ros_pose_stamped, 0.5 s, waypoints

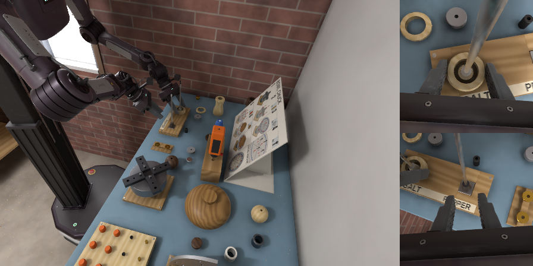R 433 -29 100, 65 5 -76, 7 -100 0, 32. L 529 91 37, 50 -36 -79, -58 -82 0, 54. Base. Camera 484 -788 680, 13 73 -67, 99 -11 8
right_pose: {position: {x: 0.4332, y: -0.0294, z: 0.1000}, orientation: {x: -0.937, y: -0.032, z: -0.348, w: 0.013}}
right_gripper: {position: 0.0321}
left_pose: {position: {x: 0.5285, y: 0.0913, z: 0.0374}, orientation: {x: 0.901, y: -0.287, z: 0.310, w: 0.099}}
left_gripper: {position: 0.0540}
base: {forward: 0.0000, left: 0.0000, turn_left: 0.000}

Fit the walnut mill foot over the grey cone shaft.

right_pose: {position: {x: 0.4333, y: -0.0305, z: 0.0998}, orientation: {x: -0.937, y: -0.032, z: -0.347, w: 0.013}}
left_pose: {position: {x: 0.5285, y: 0.0917, z: 0.0368}, orientation: {x: 0.901, y: -0.287, z: 0.310, w: 0.099}}
left_gripper: {position: 0.0721}
base: {forward: 0.0000, left: 0.0001, turn_left: 0.000}
